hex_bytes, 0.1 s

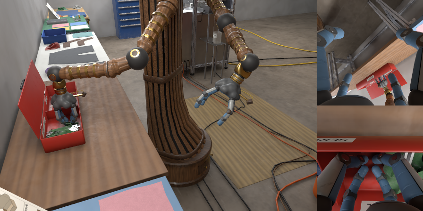R -526 724 1093, -1 100 3, -42 3 -91, 20, tips 0 -20 179, 20 0 178, 0 20 178, -20 0 179. L 232 608 959, -57 81 -15, 29 2 -96, 160, tips 0 89 179, 90 0 179, 0 -90 179, -90 0 179. Base. Camera 1599, -2 51 86, 100 3 0

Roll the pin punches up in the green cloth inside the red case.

814814800800800800E558008008008008008008008008008008008008008008008008008002F1800800800800800800800800800800800800800800800
